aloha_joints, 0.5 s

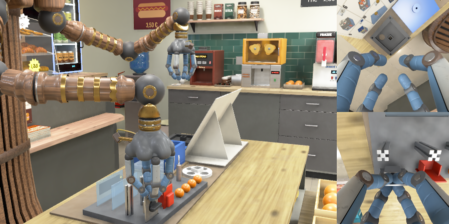R joints 65 63 -86 78 63 -88 -11, 704 -529 95, 0 0 -100, 91 41 0, 4, tips 0 -12 178, 11 -1 177, -1 11 178, -12 0 178. L joints 51 68 -66 101 71 -116 117, 692 324 342, 0 0 -100, -24 -97 0, 40, tips 0 30 179, 30 0 179, 0 -30 179, -30 0 179. Torso joints 515. Base. Camera 890 -1460 493, -14 97 -18, 99 14 -1
[0.890, 1.186, -1.160, 1.766, 1.235, -2.017, 2.041, 0.21, 0.000, 0.030, 0.179, 0.030, 0.000, 0.179, 0.000, -0.030, 0.179, -0.030, 0.000, 0.179, 1.132, 1.105, -1.506, 1.368, 1.103, -1.531, -0.195, 0.02, 0.000, -0.012, 0.178, 0.011, -0.001, 0.177, -0.001, 0.011, 0.178, -0.012, 0.000, 0.178, 0.515, 0.000, 0.000, 0.000]

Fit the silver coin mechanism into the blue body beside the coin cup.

[0.890, 1.186, -1.160, 1.766, 1.235, -2.017, 2.040, 0.21, 0.000, 0.030, 0.179, 0.030, 0.000, 0.179, 0.000, -0.030, 0.179, -0.030, 0.000, 0.179, 1.147, 1.190, -1.472, 1.514, 1.184, -1.637, -0.238, 0.00, 0.000, 0.004, 0.167, -0.011, 0.000, 0.162, 0.001, -0.013, 0.162, 0.012, -0.001, 0.162, 0.515, 0.000, 0.000, 0.000]
